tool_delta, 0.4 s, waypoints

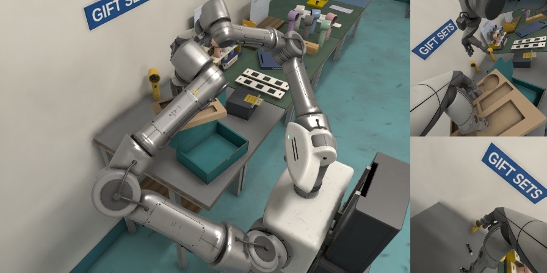R -64 650 1014, 0 100 0, -83 0 56, 104, tips 9 -10 133, 25 112 135, 7 113 135, -11 113 131. L -47 629 751, 4 100 -7, 36 -8 -93, 49, tips 13 -18 134, 25 -83 135, 6 -84 136, -11 -82 132. Base. Camera 963, 0 71 70, 100 0 0

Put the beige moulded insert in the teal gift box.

R499501501 L570498596504500475485t501495499i500503500m500501500r500501500 B500500500
